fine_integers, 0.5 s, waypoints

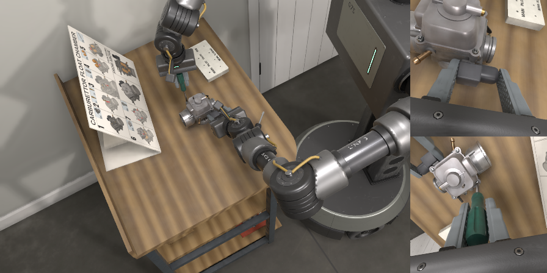R 609 -157 958, 0 0 -100, 99 -11 0, 20. L 523 -86 834, 19 -79 -58, -97 -24 0, 50. Base. Camera 623 654 1989, -3 -50 -86, -96 26 -12
60874,-15717,95838,-23392,-20951,-33,2009,52313,-8609,83389,18697,-14623,9679,5026,0,0,0

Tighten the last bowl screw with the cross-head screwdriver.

60542,-15400,95695,-29879,-9584,-70,1039,52334,-8617,83353,18705,-14658,9717,4093,-1,4,0
